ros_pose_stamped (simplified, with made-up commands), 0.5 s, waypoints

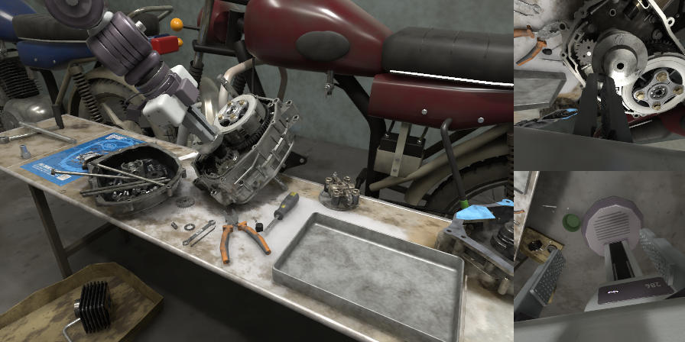R 306 43 493, 0 0 -100, 0 -100 0, 104. L 375 614 157, 59 11 -80, 43 80 42, 7. Camera 288 14 406, 25 85 -47, 96 -29 0
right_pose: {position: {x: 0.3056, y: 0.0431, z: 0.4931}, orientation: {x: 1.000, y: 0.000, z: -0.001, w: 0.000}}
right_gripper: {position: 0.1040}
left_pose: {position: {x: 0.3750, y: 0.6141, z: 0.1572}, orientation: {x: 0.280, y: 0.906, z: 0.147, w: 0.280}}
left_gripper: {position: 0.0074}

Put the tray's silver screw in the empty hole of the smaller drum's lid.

right_pose: {position: {x: 0.3058, y: 0.0434, z: 0.4931}, orientation: {x: 1.000, y: 0.001, z: -0.001, w: 0.001}}
left_pose: {position: {x: 0.3742, y: 0.6124, z: 0.1545}, orientation: {x: 0.530, y: 0.786, z: 0.222, w: 0.229}}
left_gripper: {position: 0.0000}
